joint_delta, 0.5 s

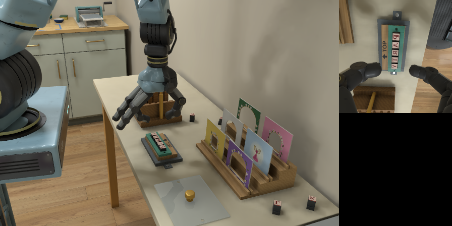R joints 19 25 50 139 -40 31 -125, 436 177 917, 0 0 -100, -99 -14 1, 49, tips 0 -37 158, 30 124 157, 0 35 160, -30 124 157. Torso joints 493. Camera 274 -733 1378, 19 88 -43, 98 -21 1

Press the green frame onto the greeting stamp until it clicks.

done
